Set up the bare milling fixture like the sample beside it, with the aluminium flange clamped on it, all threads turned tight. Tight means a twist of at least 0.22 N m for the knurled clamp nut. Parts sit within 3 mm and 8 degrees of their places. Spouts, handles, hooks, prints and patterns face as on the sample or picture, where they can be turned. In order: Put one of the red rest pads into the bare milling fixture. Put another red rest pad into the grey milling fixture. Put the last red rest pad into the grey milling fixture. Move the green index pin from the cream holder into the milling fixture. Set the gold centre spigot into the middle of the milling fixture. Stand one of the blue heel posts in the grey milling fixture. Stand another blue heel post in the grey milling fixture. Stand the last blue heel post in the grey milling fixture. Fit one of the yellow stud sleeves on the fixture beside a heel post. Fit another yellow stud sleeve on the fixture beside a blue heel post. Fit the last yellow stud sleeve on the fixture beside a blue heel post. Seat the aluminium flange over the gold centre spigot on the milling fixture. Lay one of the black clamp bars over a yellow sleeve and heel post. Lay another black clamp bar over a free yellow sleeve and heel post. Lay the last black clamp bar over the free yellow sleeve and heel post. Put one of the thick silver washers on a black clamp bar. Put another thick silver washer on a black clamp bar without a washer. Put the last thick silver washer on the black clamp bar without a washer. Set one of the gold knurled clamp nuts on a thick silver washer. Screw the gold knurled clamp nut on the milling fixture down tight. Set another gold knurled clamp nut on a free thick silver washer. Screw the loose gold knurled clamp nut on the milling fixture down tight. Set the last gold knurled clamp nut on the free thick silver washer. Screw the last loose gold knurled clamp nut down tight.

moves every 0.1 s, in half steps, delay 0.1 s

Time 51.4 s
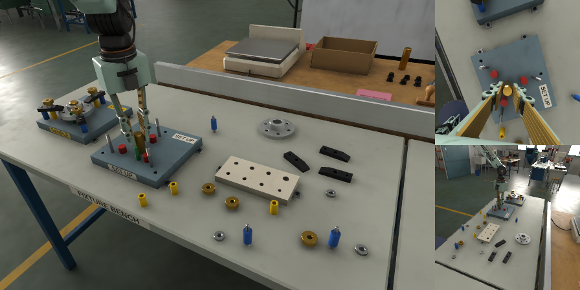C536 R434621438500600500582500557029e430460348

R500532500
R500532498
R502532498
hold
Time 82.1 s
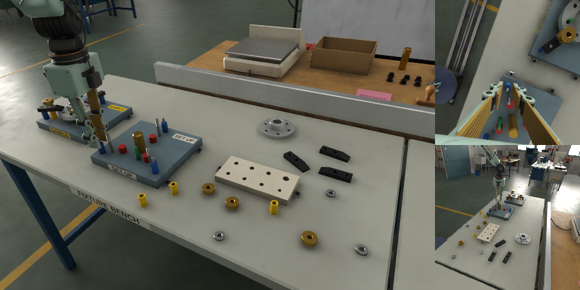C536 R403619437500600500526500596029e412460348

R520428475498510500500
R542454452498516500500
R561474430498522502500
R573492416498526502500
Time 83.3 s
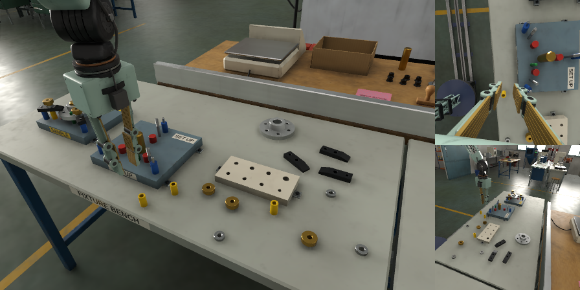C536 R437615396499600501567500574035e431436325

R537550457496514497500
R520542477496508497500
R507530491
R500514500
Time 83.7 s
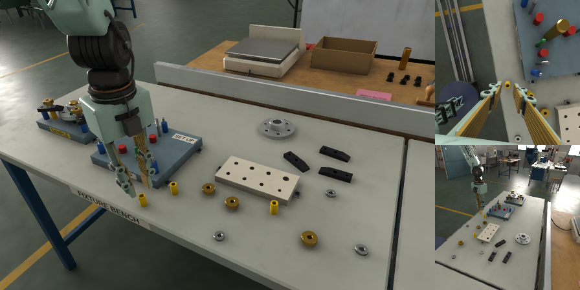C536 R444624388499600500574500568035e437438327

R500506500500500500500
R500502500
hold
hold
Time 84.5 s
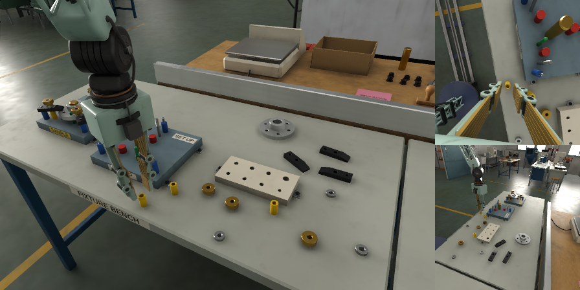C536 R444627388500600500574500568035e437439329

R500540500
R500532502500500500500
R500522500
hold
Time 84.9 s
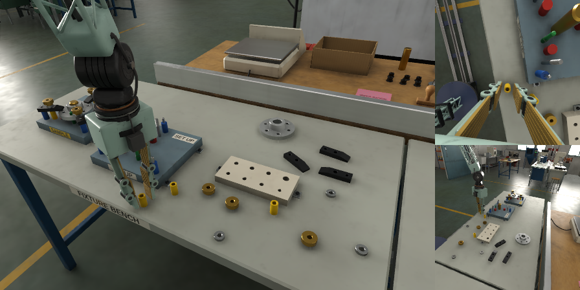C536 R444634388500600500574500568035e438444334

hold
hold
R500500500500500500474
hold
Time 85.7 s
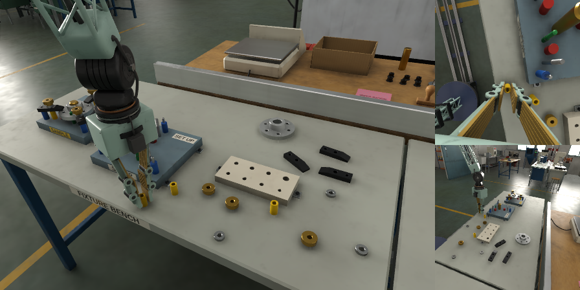C536 R444634388500600500574500568017e438445335

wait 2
R500482502
R499462504
R499430518500502500500
R500414538500504500500
R501404561
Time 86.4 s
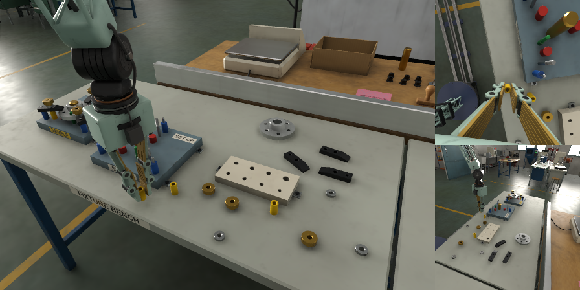C536 R444627390500600501574499567017e437441330

R501412575498504500500
R503424589500506500500
R502440593500506500500
R504468585502506500500
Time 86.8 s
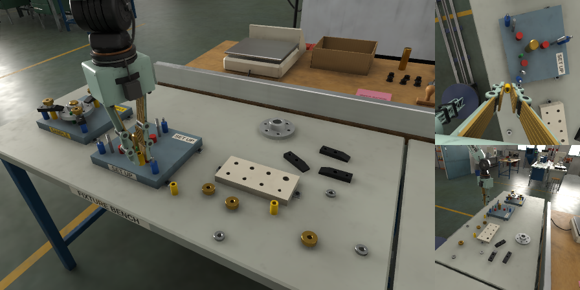C536 R445609404500600499576500565017e436436326

R502496569
R502516541504502501500
R500524516
R499520504
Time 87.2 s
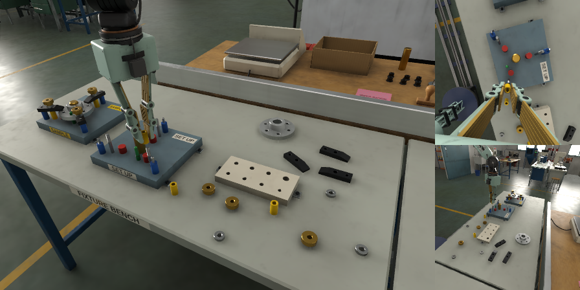C536 R445605418500600499578501563017e436442332

R500512500
hold
hold
hold
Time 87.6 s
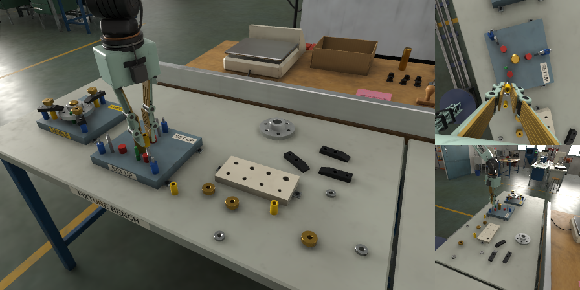C536 R445608418500600500578500563017e436443332

R500506500
R500514500
R500524500
R500532500
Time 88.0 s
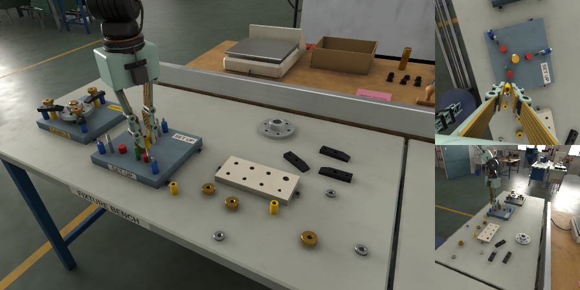C536 R445610418500600500578500563017e436443333

R500548500
R500562500
R500564500
R500554500
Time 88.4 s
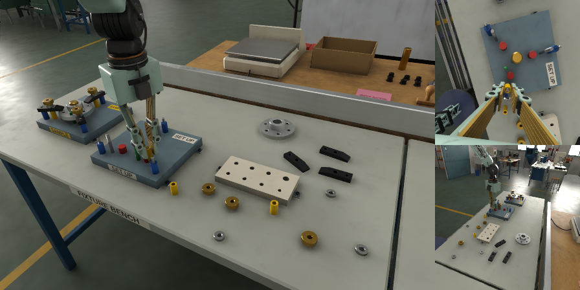C536 R445621418500600500578500563017e437448338

R500536498
R500524500
hold
R500504500
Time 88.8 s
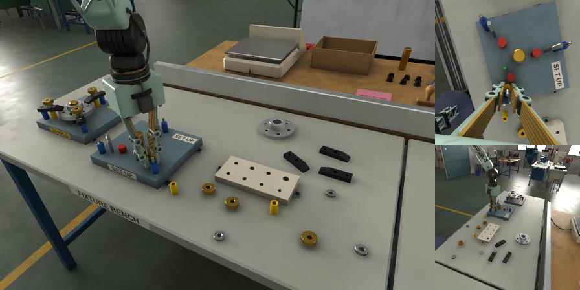C536 R445627418500600500578500563017e437453342

hold
hold
R500502500
R500500500500500500510
hold
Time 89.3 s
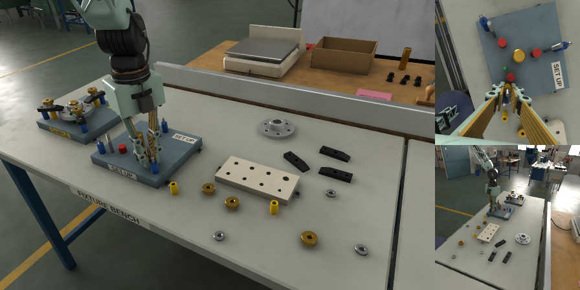C536 R445627418500600500578500563017e437453342

hold
hold
R500496500
R500484500
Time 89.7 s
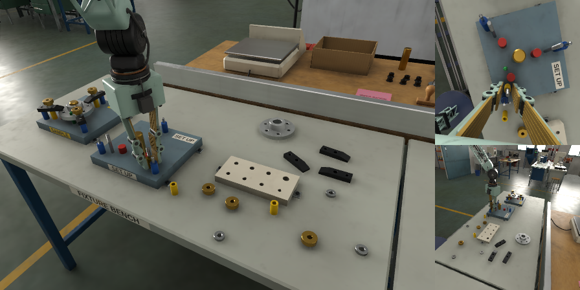C536 R445627418500600500578500563028e437453342

R500468500
R500440500500502500500
R503420496498504500500
R516418484498510500500
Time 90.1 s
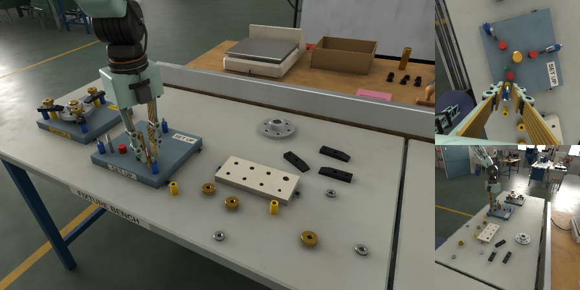C536 R445619418500600501578500562028e437449338

R531438466498518500500
R551476445500526500500
R563508430500532500507
R567538427498532502500
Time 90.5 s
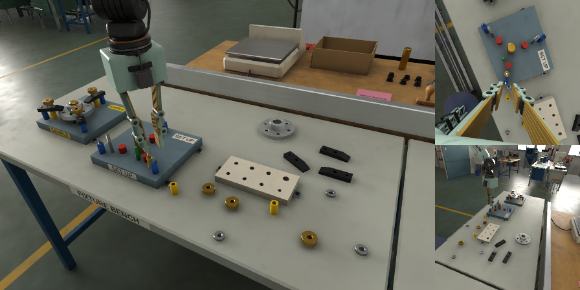C536 R453608410500600501586499550028e439440329

R558556436498530502500
R539564457498522500500
R522562477498514498500
R507548493
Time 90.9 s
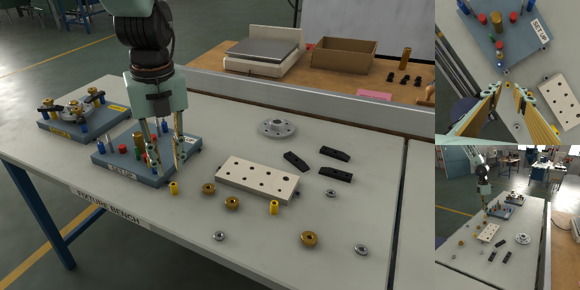C536 R463619398499600501594501533035e448440328

R502530498
R500514498
R500508500
hold
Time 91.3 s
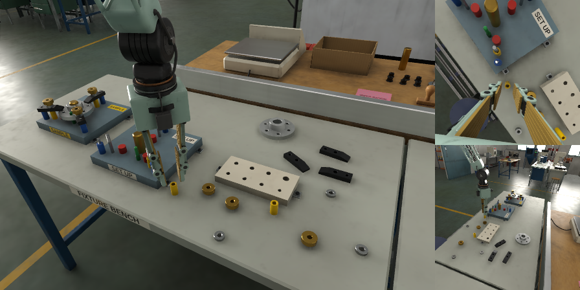C536 R464625398500600500595500532035e449444332

hold
R500510500
R500520500498500500500
R500534500
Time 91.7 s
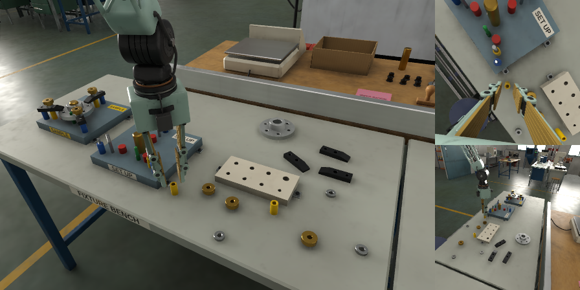C536 R464627398500600500595500532035e449444332

R500538500
R500534500
R500522500
R498508500
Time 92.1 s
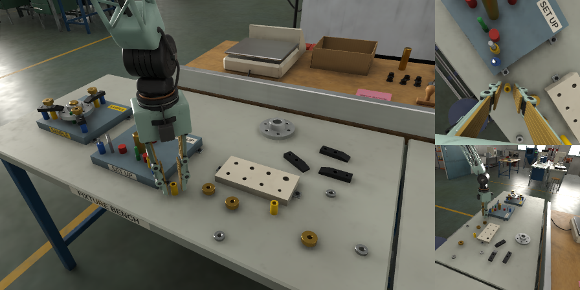C536 R464634398500600499595500532035e450449337

hold
R500500500
R500500500500500500474
hold
R500500500
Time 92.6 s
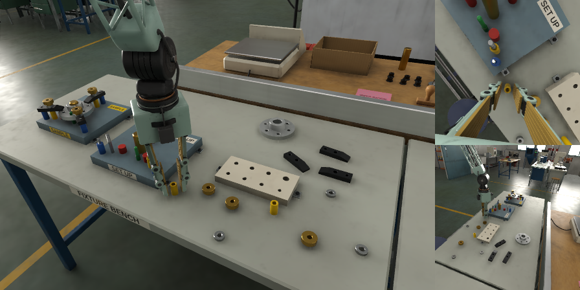C536 R464634398500600499595500532035e450450337

hold
hold
hold
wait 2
R500484500502500500500
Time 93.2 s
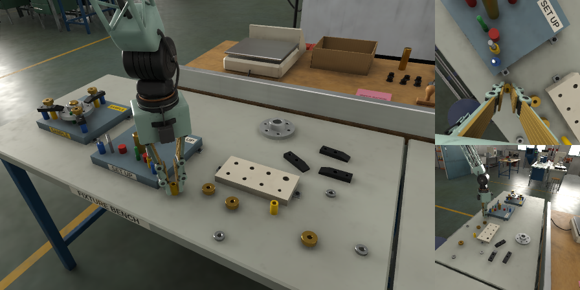C536 R464634398500600499595500532017e450450337

R500464502
R497434506500506500500
R494418515500510500500
R487412536498516500500
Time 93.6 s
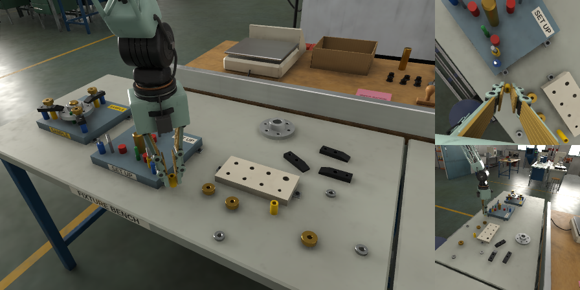C536 R463625399500600501596500529017e449445333

R481416562498522500500
R473430585498528502500
R470442597500532502500
R466456604502534500500
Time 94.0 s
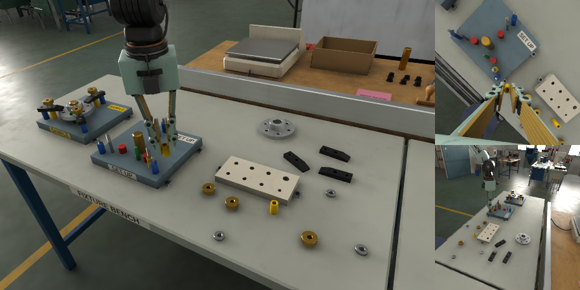C536 R459609412500600499599500513017e444441329

R464466608502534500500
R466476610502534500500
R465484612504534501500
R463494612504534501500
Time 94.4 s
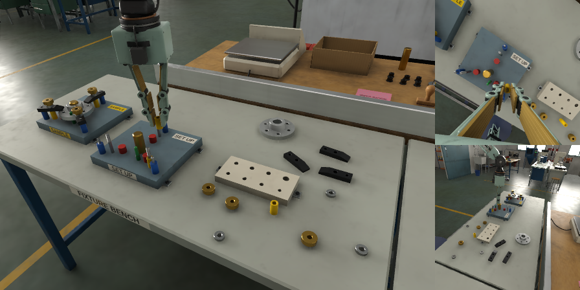C536 R452601433500600498599500489017e440448337

R464504608504534499500
R470520595504530501500
R477532573506522501500
R488534543506514501500
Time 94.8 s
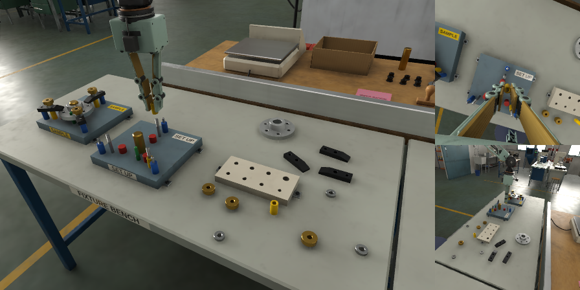C536 R446603454500600498595499467017e436462350

R494530515
R500520502
hold
R500502500
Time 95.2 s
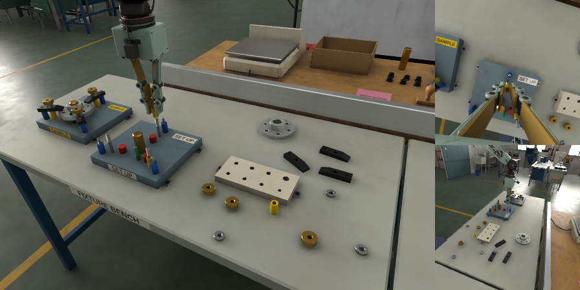C536 R445608457500600500593500463017e436468353

hold
hold
hold
R500506502
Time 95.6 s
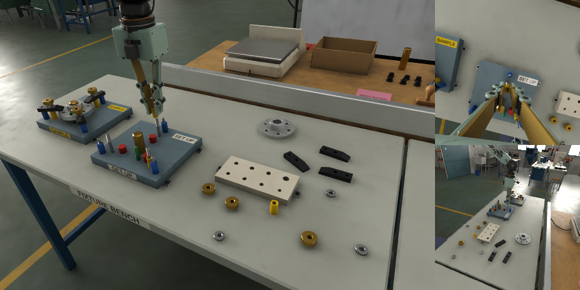C536 R445608457500600500593500464017e436467353

R500514502
R500524502
R500532500
R500548500
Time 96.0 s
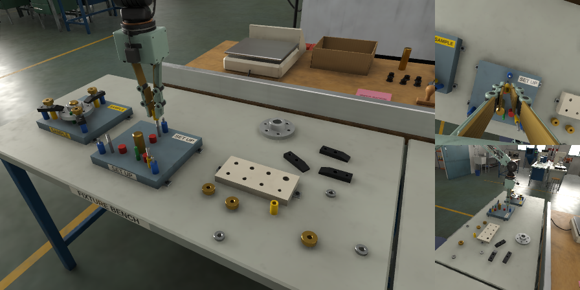C536 R445611457500600500593500464017e436469354

R500562500
R500566500
R500554500
R500536500
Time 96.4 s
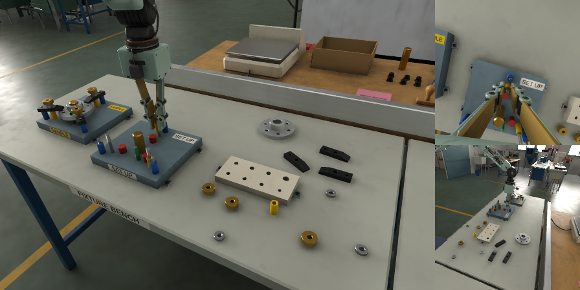C536 R445623457500600499593500464017e436475358

R500524500
R500510500
hold
hold
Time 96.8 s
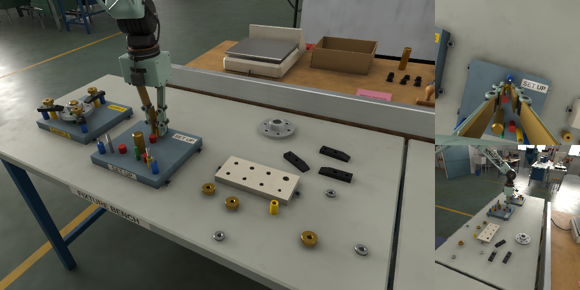C536 R445627457500600500593500464017e436477359

R500502500
R498500500500500500510
hold
hold
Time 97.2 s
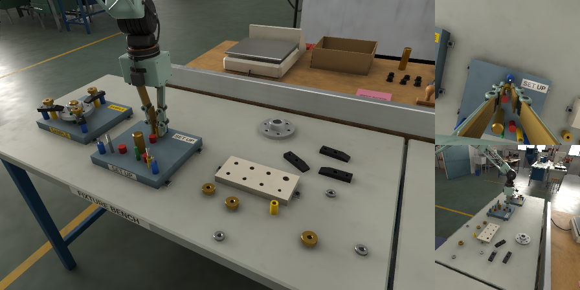C536 R445627457500600500593500464022e436477359

hold
R502496500
R502484500
R500466500
R498440500
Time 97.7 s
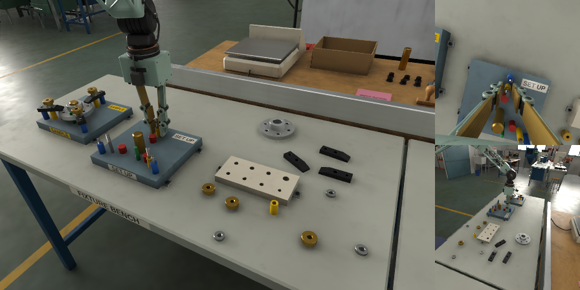C536 R445626457500600500593500464028e436477359

R500424498
R509426491
R521444481500502500500
R545468458500504500500
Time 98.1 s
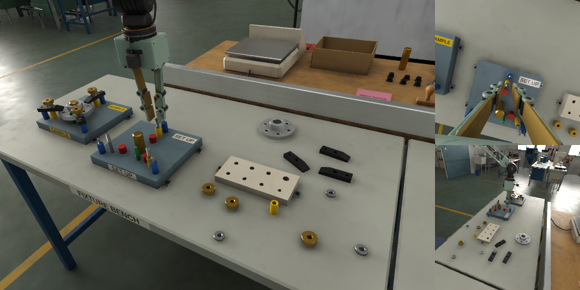C536 R445612457500600500593500464028e436469354

R568480437500506500500
R582488423498506500500
R584494421498506502500
R584500421498506500500
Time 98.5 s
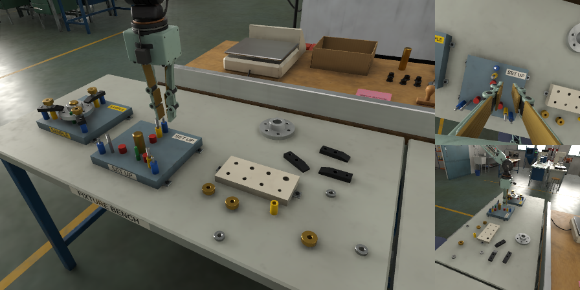C536 R457607445500600501592500460028e442459346

R587504420496506499507
R582506421496506499500
R584510423496506499500
R584510421496506499500
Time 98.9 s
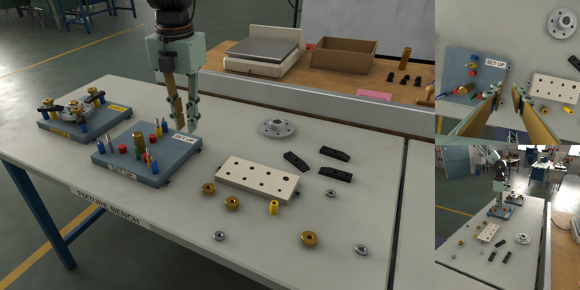C536 R474608429499600501590501457028e452451337

R584512421498506498500
R584514421498506498500
R583514419496506497500
R582516421496506499500
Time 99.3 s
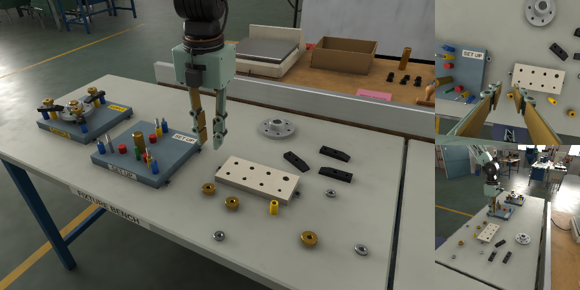C536 R491610413499600502588501453035e463446329

R582518423496506499500
R584520423498506498500
R582524423498506498500
R580526423498506498500
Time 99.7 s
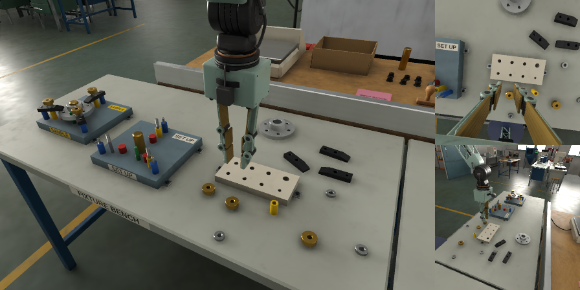C536 R508614397499600501586501449035e474444323

R577530428496506497500
R566536439496504497500
R549536453
R528534474498502498500
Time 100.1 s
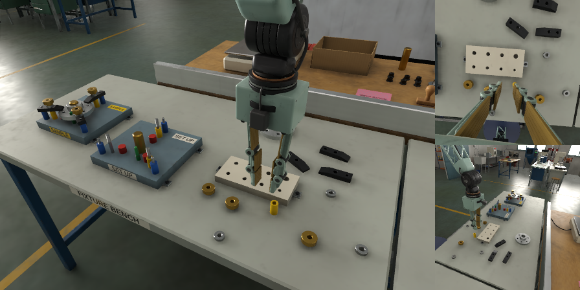C536 R524620382499600501584501446035e485444317

R511528492
R502516500
R498508500
R500502500
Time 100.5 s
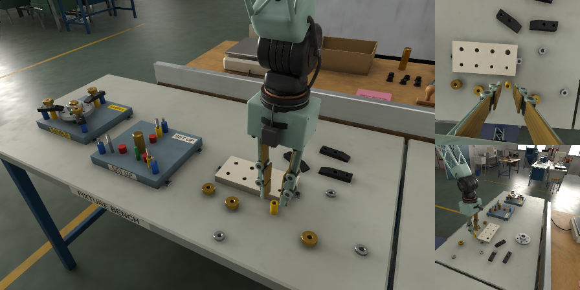C536 R527626378499600501584501445035e488447318

hold
hold
hold
R500510500
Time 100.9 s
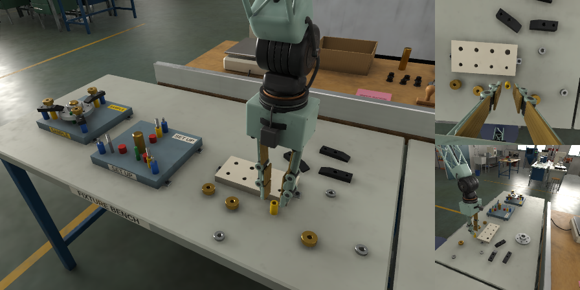C536 R527626378500600500584500445035e488447318

R500520500
R502534500
R502538500
R500532500
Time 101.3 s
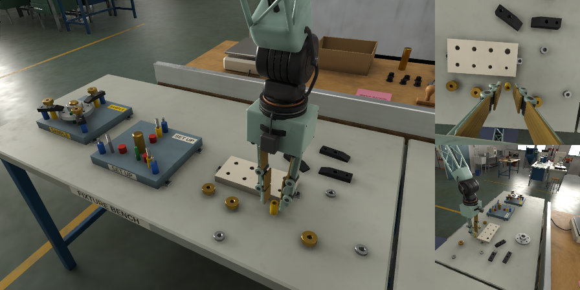C536 R527631378500600500584500445035e489449320

R498522500
R500508500
hold
hold
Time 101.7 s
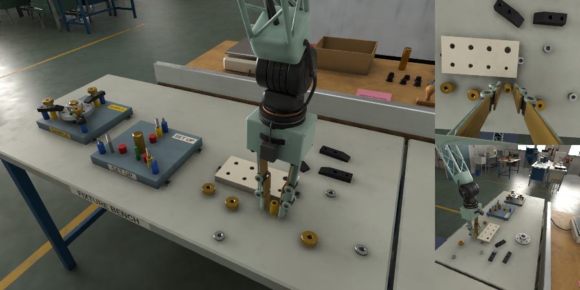C536 R527635379500600500584500445035e491453322

R500500500500500500474
R500500500
hold
hold
hold
